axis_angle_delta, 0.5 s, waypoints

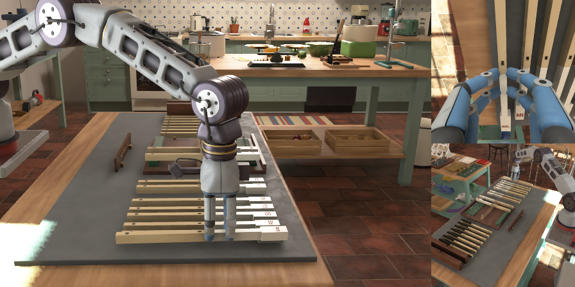R 902 -429 877, 0 0 -100, 0 100 0, 7, tips 18 -11 146, 18 12 146, -18 12 146, -18 -11 146. Base. Camera 866 -1159 1286, 4 95 -31, 100 -4 1

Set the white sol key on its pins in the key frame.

position: 0.1 5.9 4.9; rotation: 0.03 1.00 -0.03 0.4; gripper: 0.0; thumb: 0.0 1.4 -0.6; index: 0.0 -2.2 -1.0; middle: 0.0 -2.1 -1.0; ring: 0.0 2.2 -1.0
base: 0.0 0.0 0.0
